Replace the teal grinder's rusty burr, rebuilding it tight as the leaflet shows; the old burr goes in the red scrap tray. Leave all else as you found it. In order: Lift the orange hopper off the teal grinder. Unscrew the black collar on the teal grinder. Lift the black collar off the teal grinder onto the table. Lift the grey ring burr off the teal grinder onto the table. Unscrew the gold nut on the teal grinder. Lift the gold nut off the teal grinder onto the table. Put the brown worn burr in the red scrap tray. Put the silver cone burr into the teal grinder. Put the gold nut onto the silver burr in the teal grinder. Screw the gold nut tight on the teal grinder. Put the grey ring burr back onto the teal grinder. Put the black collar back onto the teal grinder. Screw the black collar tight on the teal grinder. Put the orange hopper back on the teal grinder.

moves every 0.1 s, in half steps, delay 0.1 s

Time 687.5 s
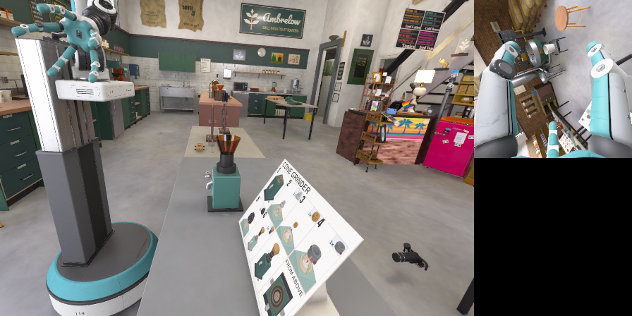C519 R388492407499550413591536520158t500410647i585472647m553573647r447573647l415472647e334401523

hold
B503499500
B510495500
R502500499 B520489500
B531484500
B539480501
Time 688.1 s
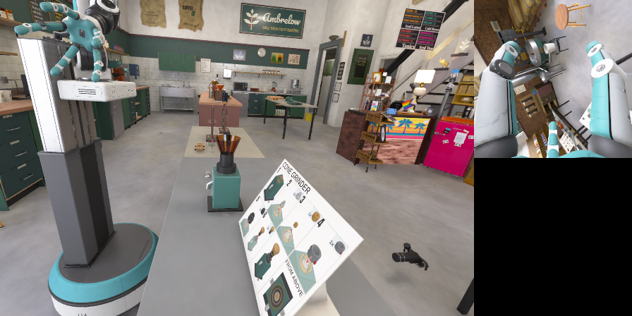C519 R395492403499550413591536520158t500410647i585472647m553573647r447573647l415472647e342401519

B545476501
B548474500
B550474500
B550474501
B548475501
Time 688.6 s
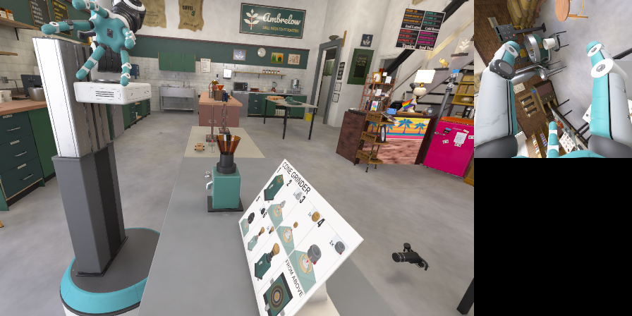C519 R423492390499550413591536520158t500410647i585472647m553573647r447573647l415472647e369401506

B543478500
B536482500
B527486500
B518490500
B508495500
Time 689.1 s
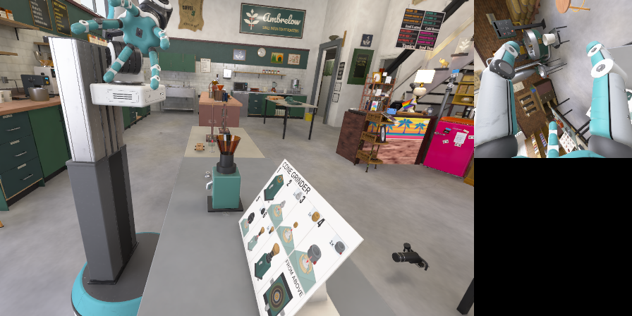C519 R441493381499550413591536520158t500410647i585472647m553573647r447573647l415472647e387401497

hold
hold
hold
hold
hold
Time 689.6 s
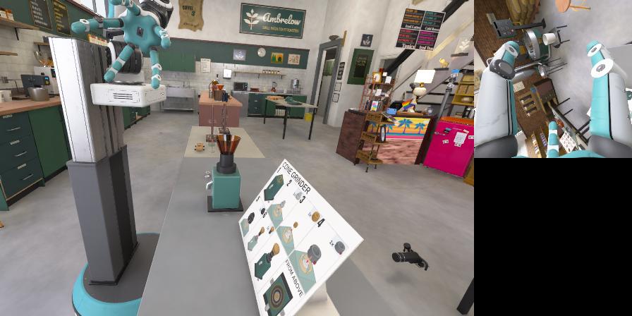C519 R441492381499550413591536520158t500410647i585472647m553573647r447573647l415472647e387401497

hold
hold
hold
R506502506501500497500t500503500i497501500m498498500r502498500l503501500
R514508512502502492500t500506500i494502500m496495500r504495500l506502500
R528518520504502484500t500509500i492503500m495493500r505493500l508503500
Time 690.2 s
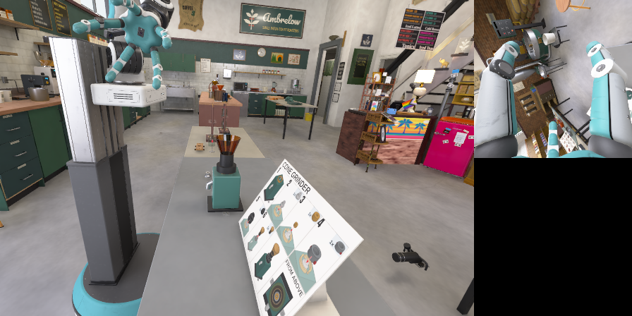C519 R442493382500550413592534520158t500412647i584473647m552571647r448571647l416473647e388401497

R540526532507504477500t500510500i491503500m494492500r506492500l509503500
R552532544509506472500t500509502i487504503m492489503r508489503l513504503
R559536551510506466500t500496500i501500500m501500500r499500500l499500500
R559538556512506465500t500497499i500500499m500500499r500500499l500500499
R554538559514508466500t500500498
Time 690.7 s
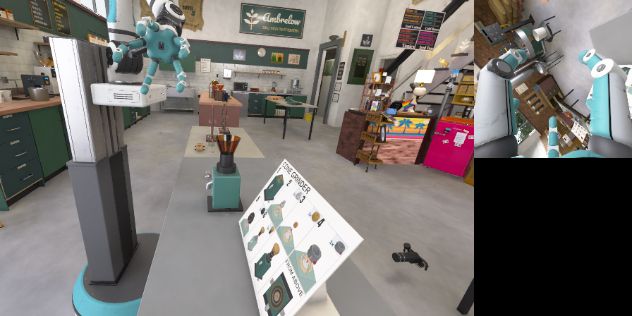C519 R456501393509555417598509516139t500420648i573476648m545562648r455562648l427476648e391401495

R550538561515508467500t500504499
R549538562515508467500t500518501i478507501m486481501r514481501l522507501
R546538566516510469500t500501500i500500499m500500499r500500499l501500500
R543538568518510468500i503499499m502503499r498503499l497499499
R539536570518510468500
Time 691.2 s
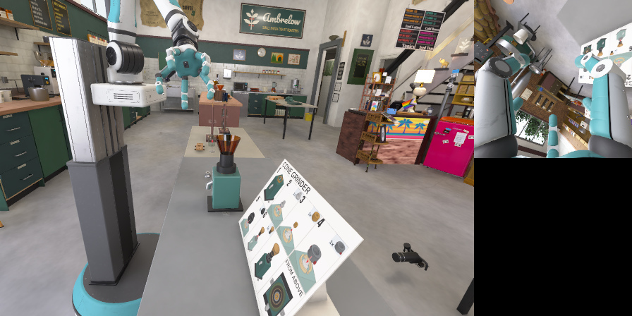C519 R470512410519561424597477506122t500428647i565479647m540555648r460555647l435479648e395402494

R535536570519512470500
R532536572520514472500i502499500
R530536573521514473500m501501500r499501500
R525536573521514473500
R519536575521514473500
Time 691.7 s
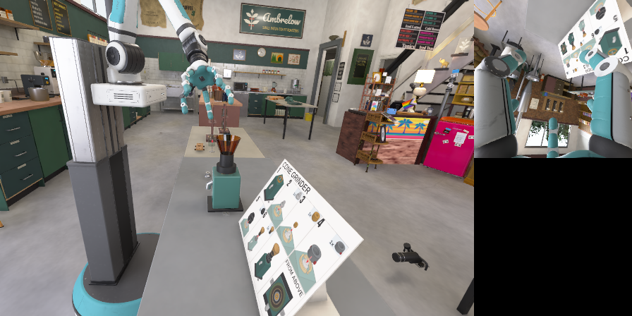C519 R480522431528568432586451488138t500423646i573476646m545562646r455562646l428476646e400403495

R516536577522516475500
R513536576523516477500
R509536576523518477500
R504538577524518478500
R500544577524520478500
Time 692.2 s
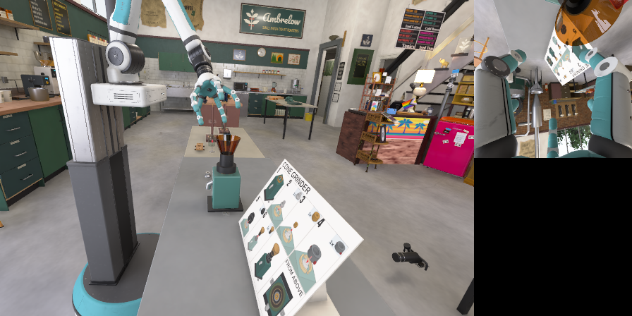C519 R484533452534573441569438463138t500423646i573476646m545562646r455562646l428476646e406404498

R496548575525520480500
R493548567523518484500
R492546556520516486500
R491534540514512489500
R494520525510508494500
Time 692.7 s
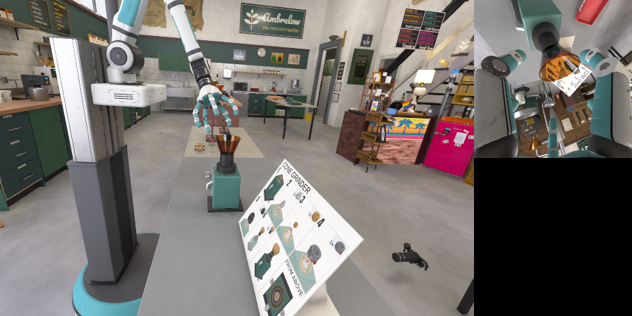C519 R484546471537578450551438441138t500423646i573476646m545562646r455562646l428476646e414406502

hold
R498500501
hold
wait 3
R498498497
R497498495
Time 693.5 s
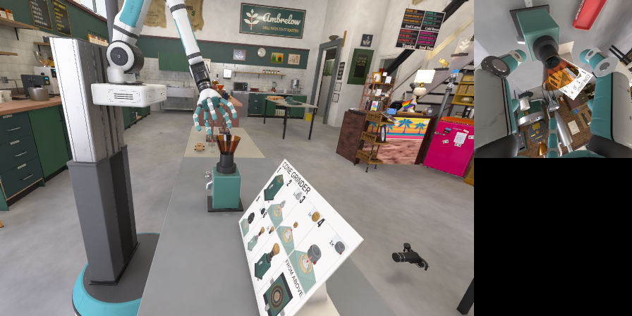C519 R483547473537579451548439437138t500423646i573476646m545562646r455562646l428476646e415406502

hold
hold
hold
R501502497
R506510494
R513520490500498500500
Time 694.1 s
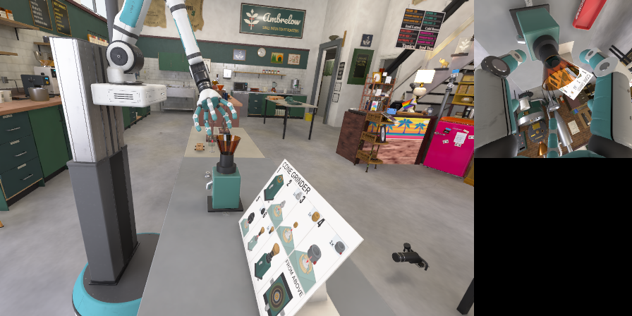C519 R484548473537579451548439437138t500423646i573476646m545562646r455562646l428476646e416407502

R517530485
R522538482499498498500
R525544480499496498500
R523542479
R520538479
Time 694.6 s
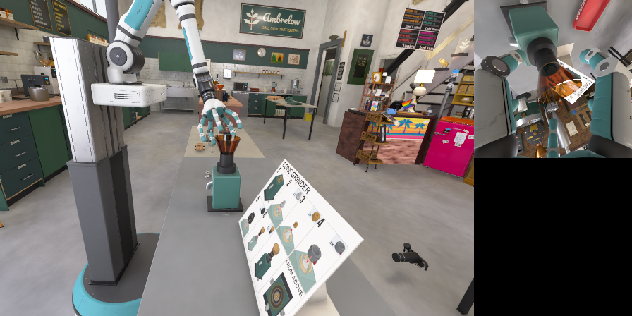C519 R490559468539579452550438439138t500423646i573476646m545562646r455562646l428476646e431414499

R515534479
R514530480
R510524482
R508522486t500503500i498501500m499498500r501498500l503501500
R505514490t500506500i495502500m497495500r503495500l506502500
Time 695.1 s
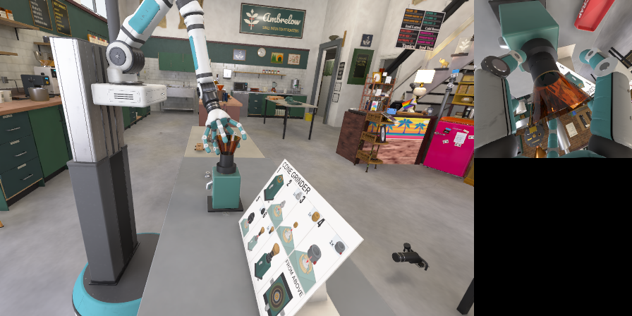C519 R494567464539579452549438439138t500423646i573476646m545562646r455562646l428477646e440421496

R503508493i495502500
R500502496i495502500m496495500r504495500l506502500
Ri495502500m496495500r504495500l506502500
Rt500501500i495502500m496495500r504495500l506502500
Rt500502500i495502500m496495500r504495500l506502500
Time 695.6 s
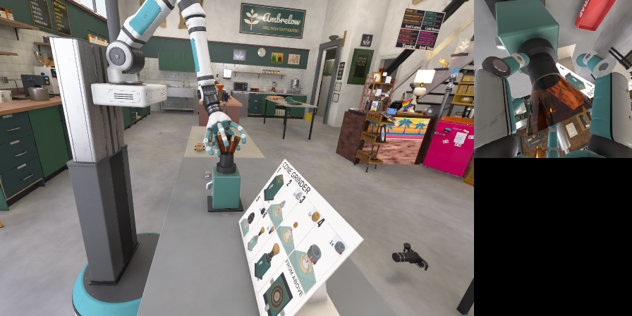C519 R495568463539578452549438439121t500429646i565479646m540555646r460555646l437479646e441422495

Rt500504500i495502500m496495500r504495500l506502500
Rt500504500i495501500m497495500r503495500l506502500
Rt500505500i495501500m497495500r503495500l505502500
Rt500505500i495501500m500499500r503496500l505502500
Rt500505500i495502500r500500501l505502500
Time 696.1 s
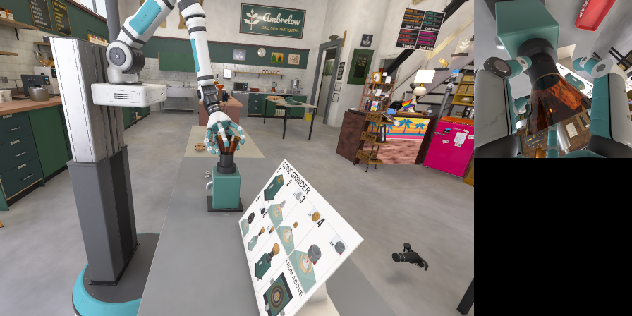C519 R495568463539578452549438439109t500435646i558481646m537550646r464549646l445482646e441422495

Rt500504500i495502500r500501500l505501500
Rt500504500i495502500l505501500
Rt500505500i495501500l505501500
Rt500505500i495501500l504502500
Rt500505500i495501500l504502500
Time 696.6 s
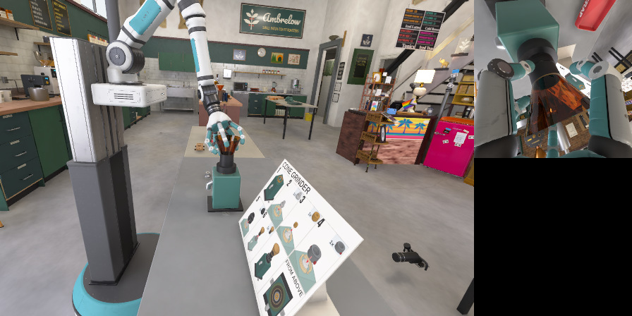C519 R495568463539579452549438439105t500442646i551483646m537550646r463550646l452484646e441422495

Rt500505500i495502500l504502500
Rt500505500i496502500l504501500
Rt500505500i496502500l504501500
Rt500505500i495501500l504501500
Rt500505500i495501500l504501500
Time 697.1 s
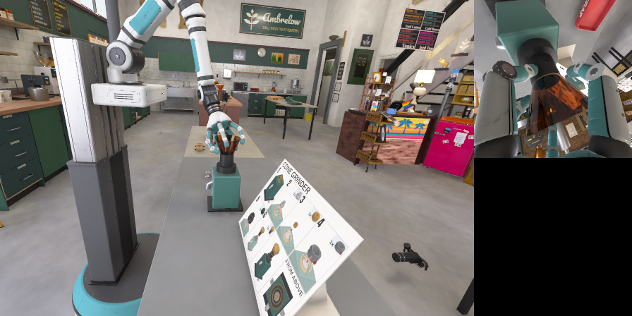C519 R495568463539579452549438439101t500449646i545485646m537550646r463550646l457486646e441422495

Rt500499500i496501500l504501500
Rt500499500i496502500l504501500
Ri496502500l504501500
Ri496502500l504501500
Ri496501500l499500500
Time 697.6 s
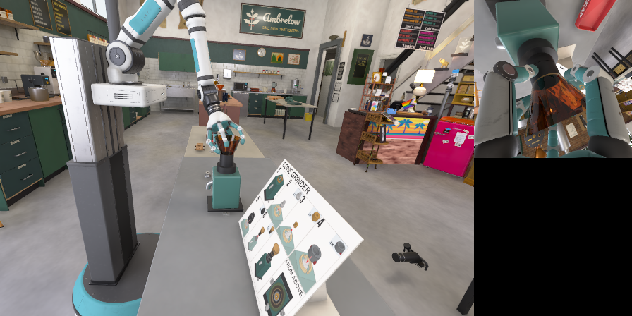C519 R495568463539579452549438439101t500449647i539487647m537550646r464550646l460487647e441422495

Rt500504500i495501499m496495501r504495501l504502499
Rt500511498i487504496m490487499r510487499l513505496
Rt500517496i479507492m485479497r515479497l522507492
Rt500517496i477507491m485479496r515479496l523507491
Rm486482497r514482497
R497496499r513484497
R497490499t500516496m487485498
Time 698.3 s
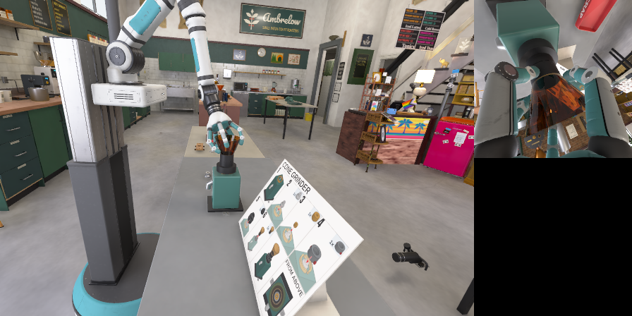C519 R495568463538579453550439438091t500451646i538488646m534545645r467545646l462488646e441421495

R497480499r512485498l523506491
R496470498
R494468483499502498500
R491470466499508498500i477506491
R487476440499514498500
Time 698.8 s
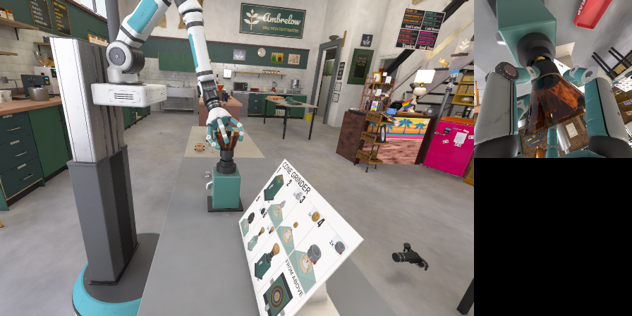C519 R494562460538579452549438438088t500452646i538488646m533543645r467543645l463488646e435417494

R482486420500518500500
R479500407500520500500i476505491m489487498l524505491
R477514404500520500500
R478528406500520500500
R480542412500520500500
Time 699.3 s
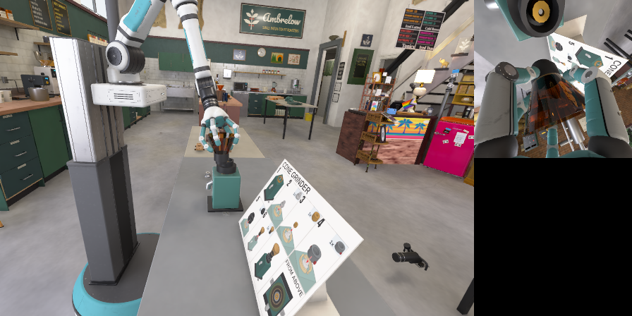C519 R489563437529579446537438431088t500452646i538487646m533543645r467543645l463487646e435420482

R480552416497520499500
R481560418497520499500i476504491r511488499l524504491
R482564420500518500500
R480566421500518500500
R480568424500516500500
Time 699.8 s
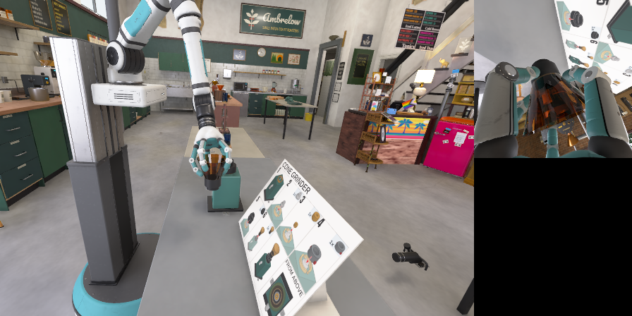C519 R484579414519579441524438425088t500452646i538487646m533543645r467543645l463487646e444435465

R482570427500516500500
R483570429499516498500i476503490l525503490
R483572429499516498500
R484572430500516500500
R485570432500516500500
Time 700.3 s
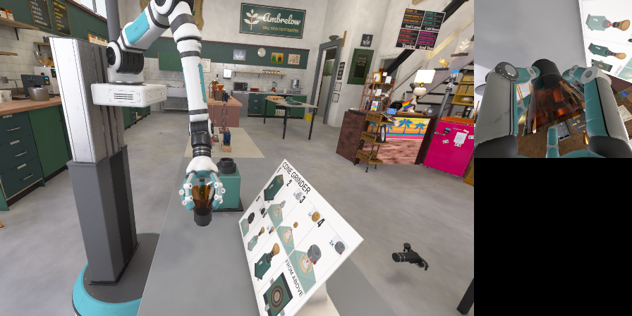C519 R479599394510579439512438422088t500452646i538487646m533543645r467543645l463487646e448455450

R487564443500512500500
R488558456500510500500t500516496i476502491m489488499l524502491
R491546473499506498500
R496534489499504498500
R498520497
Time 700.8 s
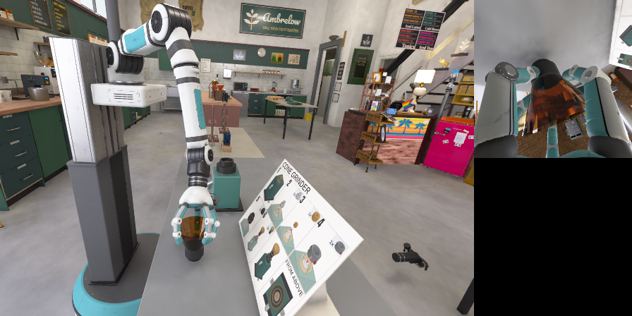C519 R476616381504579439504438421088t500452646i538486646m533542645r467542645l463486646e448471442

R498510501
Ri475502490m490489499r511490499l525502490
hold
hold
R498498501
hold
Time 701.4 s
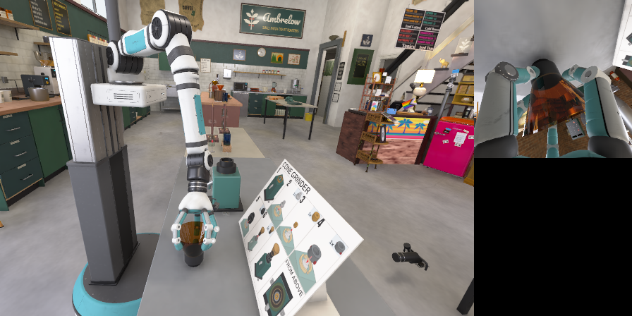C519 R476618380503579439504438421088t500452646i538486646m534542645r468543645l463486646e449472442

Rt500517495i476501491
hold
Rt500511498i485502495m494493500r506494500l516502495
R498500501500502500500t500502500i497500499m499499500r501499500l503500499
R499502503t500499500i501500500m500500501r500500501l499500500
Rm499500500r501500500
Rt500499500m499500500r500499500l500499500
Rt500499500i500499500m499500500r500499500l500499500
Rt500496500i503498500m501502500r499502500l497498500
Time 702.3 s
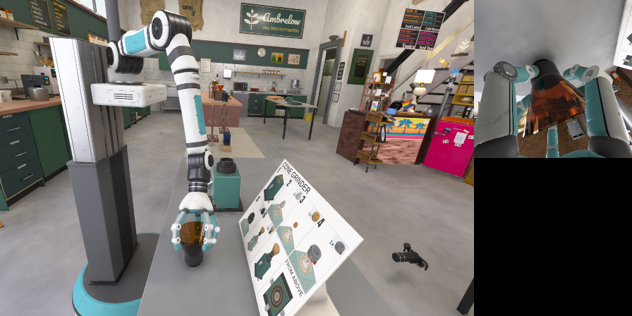C519 R476618380503579439503439421095t500449646i540486646m536546646r465546646l460486646e449473442

Rt500491500i512496500m503506500r497506500l489496500
Rt500488500i517495500m505510500r495510500l482495500
Rt500488500i518495500m506512500r493512500l481495500
Rt500489500i516496500m506510500r493510500l484496500
Rt500490500i514497500m506508500r494508500l487496500
Ri510498500l491497500
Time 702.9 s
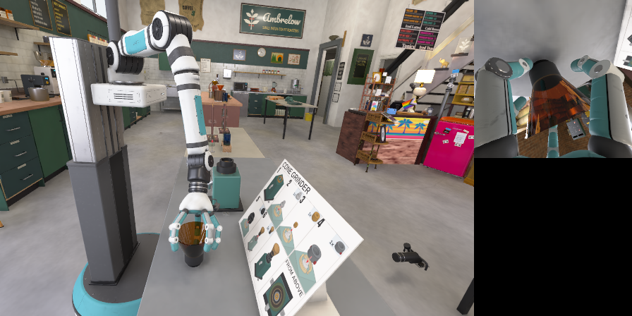C519 R476618381503579439503439421126t500433646i561480647m543559646r457559646l439480647e449473442

Rm501502500r499502500
Rm499500500r500499500
Rm499499500r501498500
Rm498498500
Rm498497500r502498500
Rr502498501
R498496504
Rr501499500
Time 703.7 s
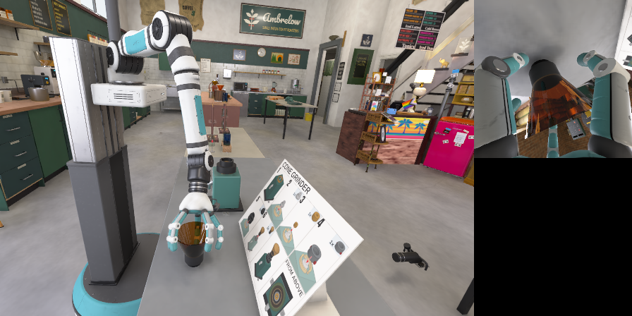C519 R476618381503579439503439421129t500428646i568478647m543559646r457559647l432477647e449473442

hold
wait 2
R498492501
R498486504
R497474507
R497462511
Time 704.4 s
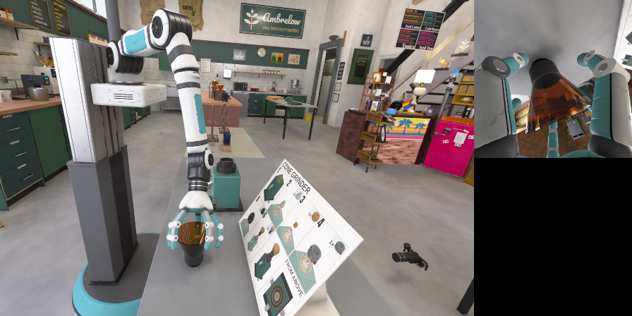C519 R476616381503579439503439421128t500428646i568478647m543559646r458558646l432477647e448470443

R497452518
R498446527
R499442529
R497440525
R498440520
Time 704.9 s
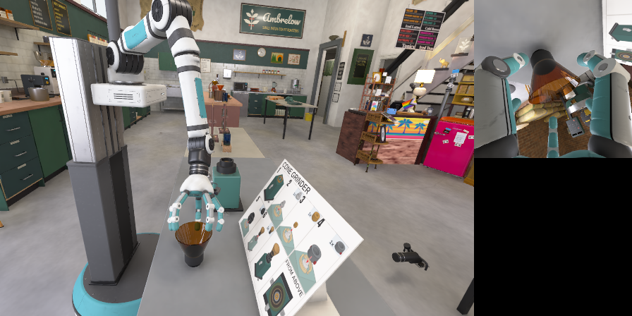C519 R476603387503579439503438421128t500428646i568478647m543559646r458558646l432477647e447456448

R499442517500502500500
R504444526503508501500
R508444540505514501500t500502500i499500500m498498500r501498500l501501500
R515444561507520500500t500505500i496501500m496495500r503495500l504502500
R519446578511526498500t500508500i492502499m495492500r505493500l507503499
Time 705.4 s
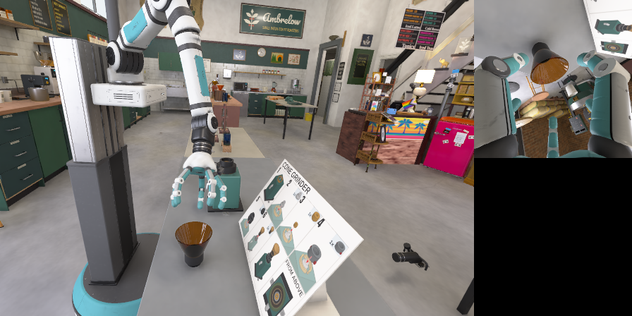C519 R477587395498580441497441420126t500429646i568478647m542558646r458558646l432478647e445442458

R520448588513530499500t500510500i490503500m494491500r506491500l510503500
R521448590517530497500t500509500i489503500m493491500r507491500l511503500
R522448592520528495500i495502500m496495500r503496500l505502500
R521448590522528494500t500505500i495502500m497495500r503496500l505502500
R521456590524528493500t500495500i499501500m499499500r501499500l501501500
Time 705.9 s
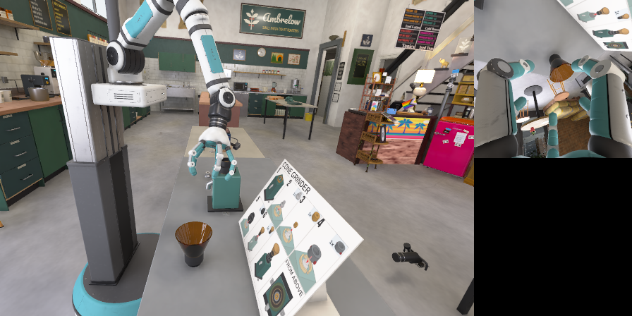C519 R484573419488588455474453416101t500441646i556482646m534547646r465547646l444482647e443430472

R521466590524526490500t500501500i489503499m494491499r507491499l511503499
R520482588526524489500i499500500m499499500r501499500l501500500
R520496588526522489500t500505500i499500500r500499500l501500500
R519506586527522486500i498501500m499499500r501498500l502501500
R520512584528522485500t500503500i501500500m501501500r499501500l499500500
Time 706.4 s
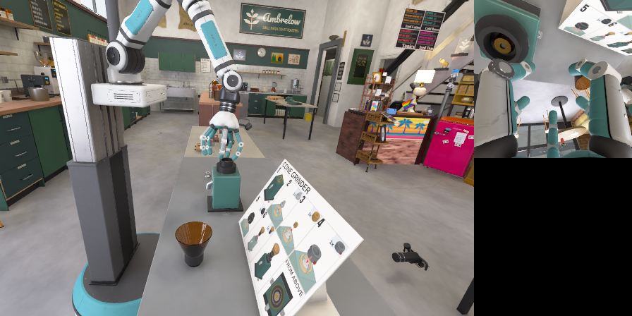C519 R490568445489597479451476416094t500443646i552483646m532544646r468544646l448483646e440424480

R516514574527518486500
R512514563522514487500
R507510543515512491500
R504504526510508494500
R502502511
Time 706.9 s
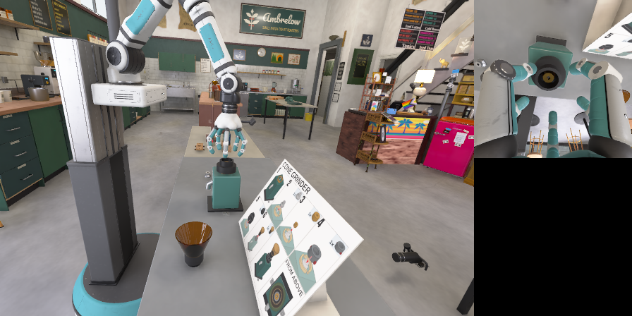C519 R495571462498600498438498422093t500445646i552483646m532544646r468544646l448483646e441424482

R499500503
hold
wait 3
R496500498
hold
hold
